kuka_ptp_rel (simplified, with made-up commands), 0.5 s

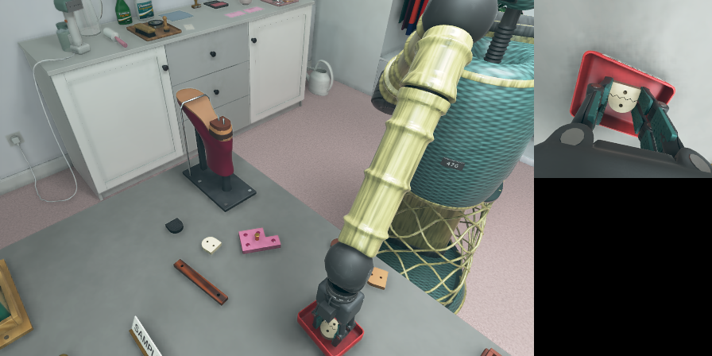R joints 137 -12 -3 100 17 -37 12, 763 -146 24, 0 -1 -100, 33 94 -1, 43. Torso joints 481. Camera 1185 -94 804, -67 -35 -65, -47 88 1

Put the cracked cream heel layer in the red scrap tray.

PTP_REL {A1 0.45, A2 0.06, A3 0.02, A4 0.06, A5 0.04, A6 -0.35, A7 0.04}
GRIP(59.0)
